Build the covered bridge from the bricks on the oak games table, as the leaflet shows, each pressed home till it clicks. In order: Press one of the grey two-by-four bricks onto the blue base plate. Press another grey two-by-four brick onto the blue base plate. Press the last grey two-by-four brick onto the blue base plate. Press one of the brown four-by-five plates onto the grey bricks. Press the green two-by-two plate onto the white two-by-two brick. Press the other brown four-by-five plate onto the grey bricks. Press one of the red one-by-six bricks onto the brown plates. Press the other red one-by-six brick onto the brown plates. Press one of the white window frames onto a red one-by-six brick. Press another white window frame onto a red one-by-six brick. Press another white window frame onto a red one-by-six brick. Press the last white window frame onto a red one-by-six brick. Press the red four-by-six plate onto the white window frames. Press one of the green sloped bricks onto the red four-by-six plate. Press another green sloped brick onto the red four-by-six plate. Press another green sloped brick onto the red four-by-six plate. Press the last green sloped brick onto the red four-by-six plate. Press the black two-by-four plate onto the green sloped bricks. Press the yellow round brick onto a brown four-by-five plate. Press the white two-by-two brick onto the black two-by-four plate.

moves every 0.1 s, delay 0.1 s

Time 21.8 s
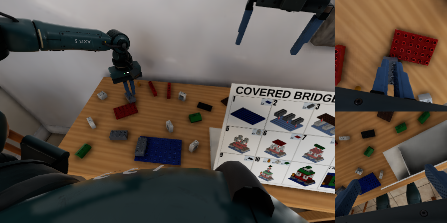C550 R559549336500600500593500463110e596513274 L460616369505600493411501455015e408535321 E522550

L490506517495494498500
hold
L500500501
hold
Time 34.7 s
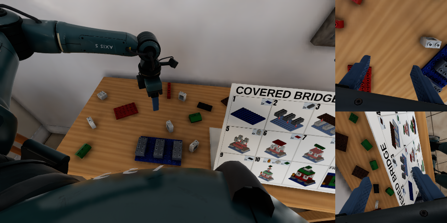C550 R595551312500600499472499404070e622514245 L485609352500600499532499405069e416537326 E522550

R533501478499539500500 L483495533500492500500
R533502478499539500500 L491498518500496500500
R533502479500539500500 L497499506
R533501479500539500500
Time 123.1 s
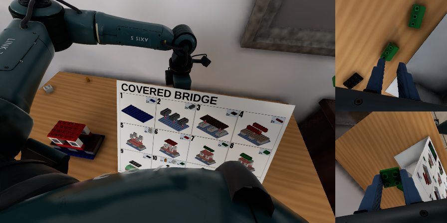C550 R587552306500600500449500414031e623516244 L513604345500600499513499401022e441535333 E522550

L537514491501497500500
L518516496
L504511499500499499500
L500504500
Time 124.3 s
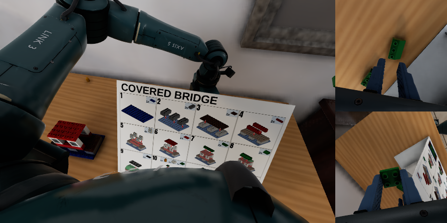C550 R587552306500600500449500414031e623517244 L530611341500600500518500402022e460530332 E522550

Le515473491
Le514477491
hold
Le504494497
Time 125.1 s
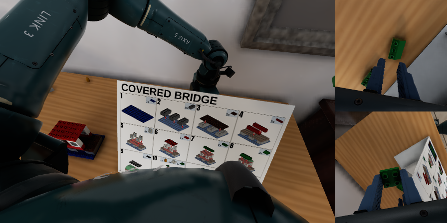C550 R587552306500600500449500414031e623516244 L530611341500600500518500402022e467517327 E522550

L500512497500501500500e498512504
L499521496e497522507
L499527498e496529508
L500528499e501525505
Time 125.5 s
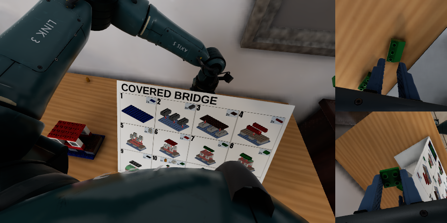C550 R587552306500600500449500414031e623516244 L530617340500600500517500401022e467522329 E522550

L500525499e505518502
L500518500501500500478e504512501
L500510500e501508501
Le500501500
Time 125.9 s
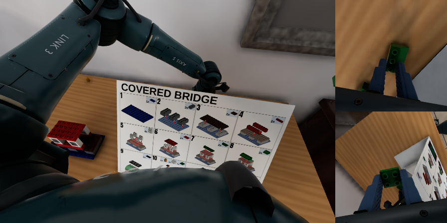C550 R587552306500600500449500414031e623517244 L530626340500600501517501401013e467530330 E522550

hold
L499496500
L496483501500501500500
L488470503500502500500
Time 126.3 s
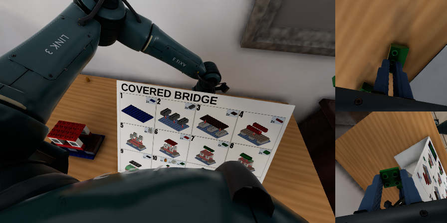C550 R587552306500600500449500414031e623516244 L529625340500600501517501401008e467530330 E522550

L469466508500504500500
L451470512499504500500
L440479515499504500500e437494501
L436486515499505501500e433503497
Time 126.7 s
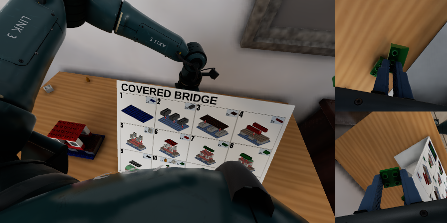C550 R587552306500600500449500414031e623516244 L515612344501600501512501401008e453521331 E522550

L434490516500505501500e431508492
L435490515500505500500
L435490515500504500500e439509481
L435490516500504501500e443512477
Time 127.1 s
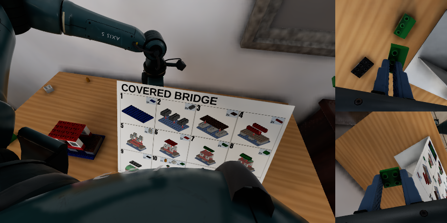C550 R587553306500600500449500414031e623516244 L487608350501600501505501400008e425524327 E522550

L436490516500505501500e449511474
L436490513499505500500
L435489507500504500500e454514466
L437489496500504501500e455517461
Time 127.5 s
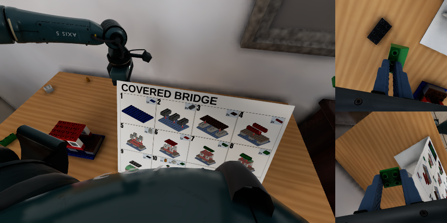C550 R587553306500600500449500414031e623516244 L460603356501600500498500400008e402528316 E522550

L443490477500505501500
L451490460500505501500
L461491448500505500500
L468492442499505500500
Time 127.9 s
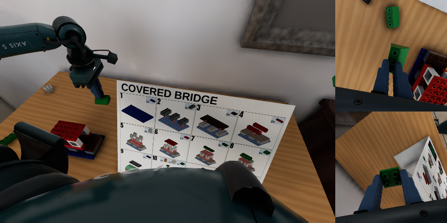C550 R587552306500600500449500414031e623516244 L437599345500600501491501400008e383537297 E522550

L471493439499504501500
L473494442499504501500e485535435
L477499451499504501500e492531441
L484503464e497518455
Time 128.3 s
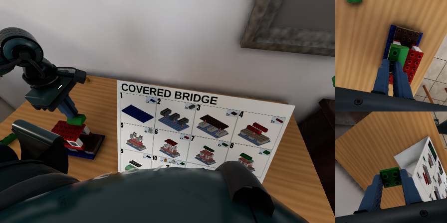C550 R587552307500600500449500414031e623516244 L425596320500600501485501401008e374551269 E522550

L491507481e498502475
L498508494e498496491
L500505500500500500500e499496498
hold
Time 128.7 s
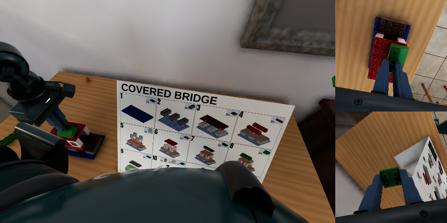C550 R587552306500600500449500414031e623516244 L422599313499600500484500401008e373555257 E522550

hold
hold
L500503500
L500506500
L500507500
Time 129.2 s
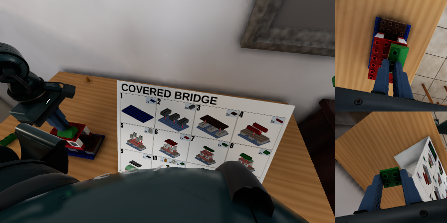C550 R587552306500600500449500414031e623516244 L422600313499600500484500401008e373554257 E522550

L500507500
L500511500
L500515500
L500515500499500500500
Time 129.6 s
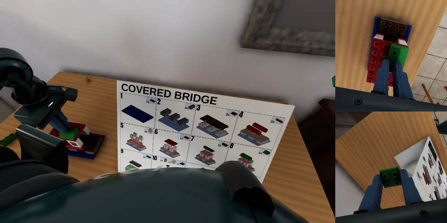C550 R587552307500600500449500414031e623516244 L422602313499600501483500401009e373554257 E522550

L500512500
L500507500
L500501500
L500500500
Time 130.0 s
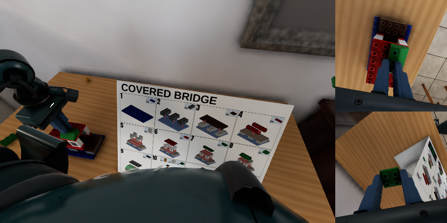C550 R587553307500600500449500414031e623517244 L421603313499600500483500401009e372553257 E522550

hold
hold
hold
L500500500500500500510
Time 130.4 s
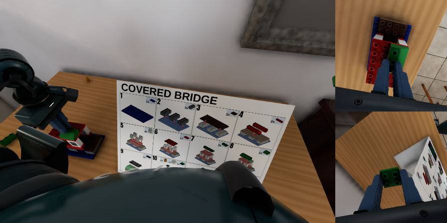C550 R587552306500600500449500414031e623516244 L422603313499600500483500401008e373553257 E522550

L500500500500500500507
hold
L500500500
L500498500
L500489500e501503502
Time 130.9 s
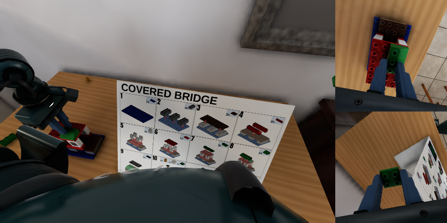C550 R587552306500600500449500414031e623516244 L422603313499600500483500401015e373553257 E522550

L502480504500500500506e500504507
L510480521
L518487541500501500500
L526497555
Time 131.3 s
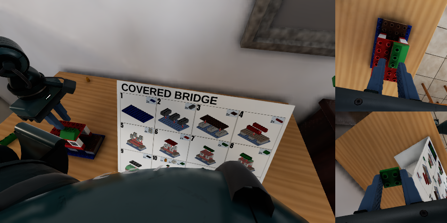C550 R587552307500600500449500414031e623516244 L423596317499600500484500401021e373552262 E522550

L532504559500501500500
L542508554500501500500
L552511543
L562511528501502499500e540477558
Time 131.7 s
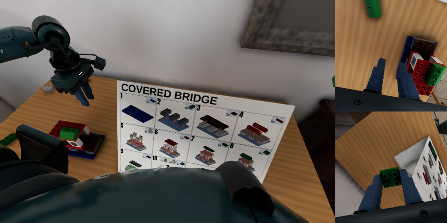C550 R587552306500600500449500414031e623516244 L436596339499600499482499402021e380540291 E522550

L567511514e545481552
L569510506e549485547
L570511502500501499500e554489543
L572511501
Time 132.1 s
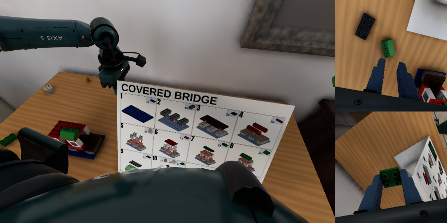C550 R587552307500600500449500414031e623516244 L463601348499600500480499402021e398531313 E522550

L571511501500501499500
L567513501501502499500
L562516500
L542519500
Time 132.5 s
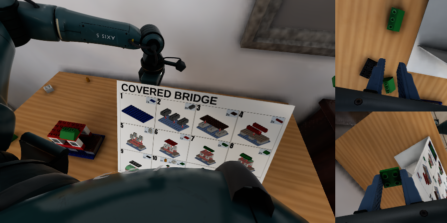C550 R587552306500600500449500414031e623516244 L492605348500600499478499402021e423530328 E522550

L521519500
L505513501
hold
L500500500
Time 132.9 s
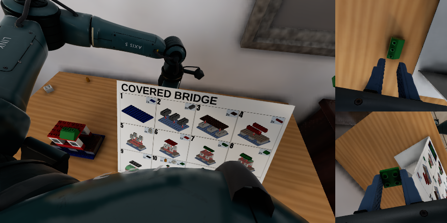C550 R587552306500600500449500414031e623516244 L504612348500600500478500402021e435534332 E522550

hold
hold
hold
Le504492500
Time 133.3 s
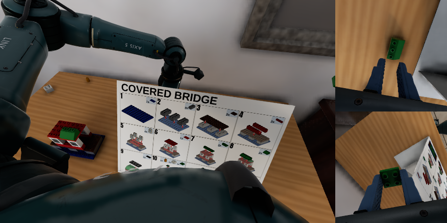C550 R587552306500600500449500414031e623516244 L504612348500600500478500403021e435534332 E522550

Le508480499
Le512473498
Le514473497
Le514473496
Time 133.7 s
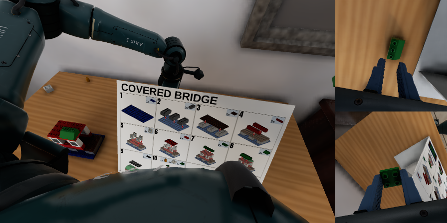C550 R587552306500600500449500414031e623516244 L504612348500600500478500403021e437527331 E522550

Le516476496
Le518476495
Le516481495
hold
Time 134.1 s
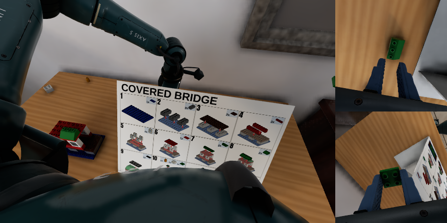C550 R587552306500600500449500414031e623516244 L504613348500600500478500403021e444517329 E522550

L499500500
hold
hold
hold
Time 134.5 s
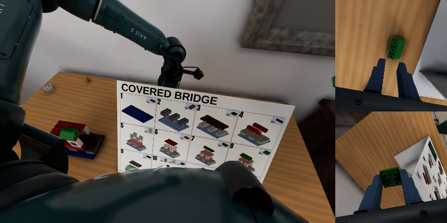C550 R587552306500600500449500414031e623516244 L504612349500600500478500403021e446514329 E522550

L501518499500501501500e502515505
L501534499500502501500e502530509
L501536498e500534509
L501526500501500500479e497528506
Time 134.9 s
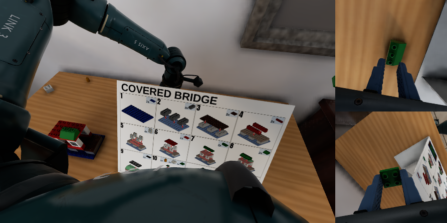C550 R587552306500600500449500414031e623516244 L504621348499600500476500403021e446520330 E522550

L500514500e498516503
Le499506501
L500500500
L499498499
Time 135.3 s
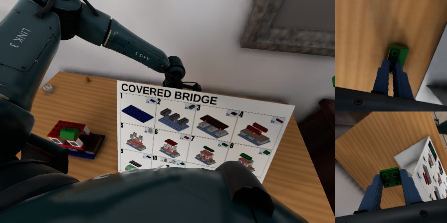C550 R587552306500600500449500414031e623516244 L504626348499600501476500403009e446528332 E522550

L496485500e488498499
L490471500e473497497
L471464500e454493492
L451466501499499500500e440496486
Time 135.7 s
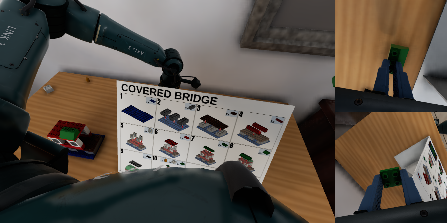C550 R587552306500600500449500414031e623516244 L501618348500600501476501403008e440527331 E522550

L438473501499498500500e432501479
L432481501e432503472
L431485500500499500500e435511466
L430486500
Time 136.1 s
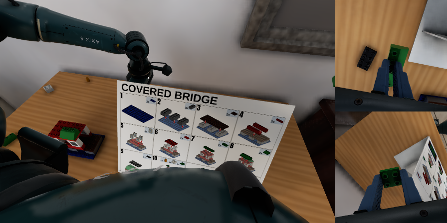C550 R587552306500600500449500414031e623516244 L475608348500600501478501402008e413527323 E522550

L429486501499499501500
L431486500499498501500
L432485494
L435485486500499501500
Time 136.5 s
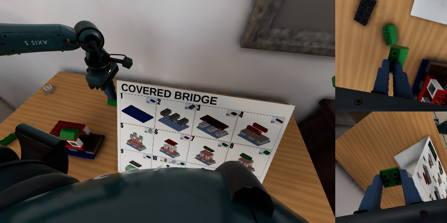C550 R587552306500600500449500414031e623516244 L446602348500600500481500402008e390533305 E522550

L439485472500499501500
L446486459
L455487449499499501500e482542434
L462489445e489534433
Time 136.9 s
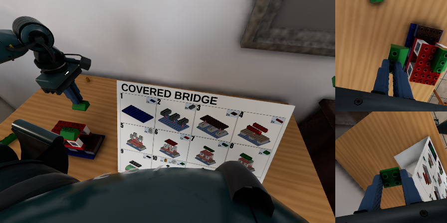C550 R587552306500600500449500414031e623516244 L422595335500600501482501402008e376545280 E522550

L471494450499499500500e495516440
L476499460e497500448
L487504478499499501500e498494469
L495507492e499492488
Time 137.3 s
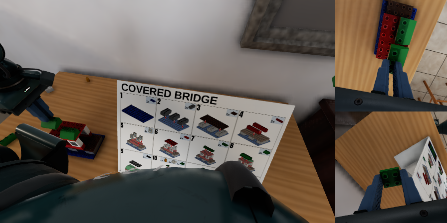C550 R587552307500600500449500414031e623516244 L410593316500600500483500401008e373554254 E522550

L500505500
hold
hold
hold
L500507501
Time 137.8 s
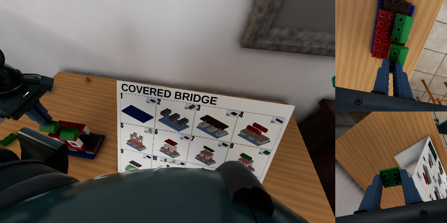C550 R587552307500600500449500414031e623516244 L410595315499600500484500401008e373552251 E522550

L500513501
L500514500
L501512499
L500509499
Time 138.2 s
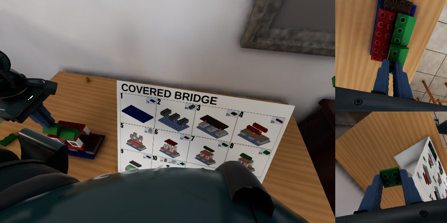C550 R587552306500600500449500414031e623516244 L410599315499600500484500401008e373552251 E522550

L500507500
L500511500
L500516500
L500516500
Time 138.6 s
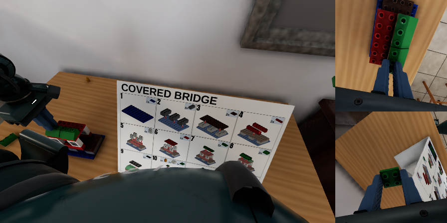C550 R587552307500600500449500414031e623516244 L410602315499600500484500401009e372551251 E522550

L500514500499500500500
L500508500e501504502
L500502500
L500501500
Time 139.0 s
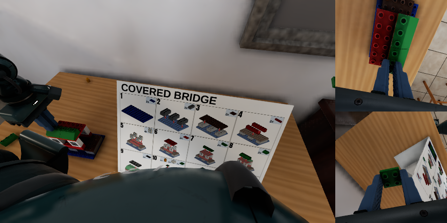C550 R587553307500600500449500414031e623517244 L410603316498600500484500401009e372551251 E522550

hold
hold
hold
L501501500500500500510
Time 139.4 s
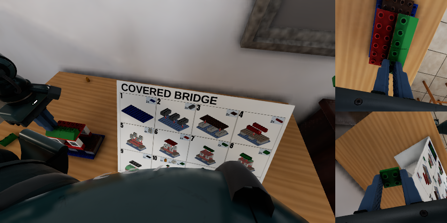C550 R587552307500600500449500414031e623516244 L410603315499600500484499401008e373552251 E522550

L501501500500500500507
hold
hold
L500499500
L500491500
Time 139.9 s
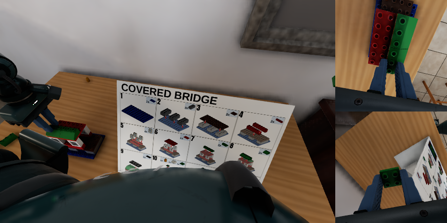C550 R587552307500600500449500414031e623516244 L410603315499600500484499401015e373552251 E522550

L500482503500502500540
L500482518500509500540
L500488536500517500540e499492536
L501499551499523500535e502489550
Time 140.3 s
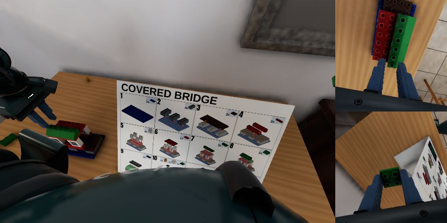C550 R587552307500600500449500414031e623516244 L410597318499600500478500402025e372551254 E522550

L506509558499527500500e506486556
L521516553500528499500
L536520543501528499500
L549521527501528500500
